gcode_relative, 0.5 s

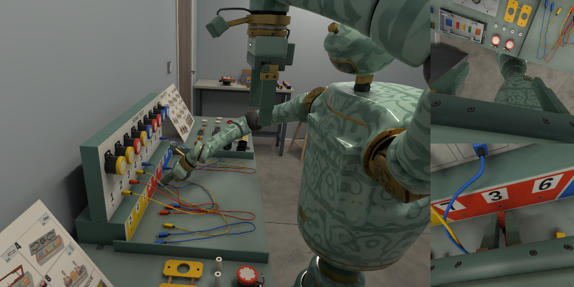R 621 -289 37, 73 -6 -68, -7 -100 1, 12. L 348 220 491, 0 0 -100, 0 -100 0, 110. Base. Camera 432 711 620, -1 -93 -38, -100 0 4

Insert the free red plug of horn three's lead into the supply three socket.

T1 G91 G1 X19.1 Y-1.3 Z0.0 A0.0 B0.0 C0.0 S0.1
T2 G91 G1 X-0.4 Y0.0 Z0.1
M100 (base) -0.2 0.0 0.0
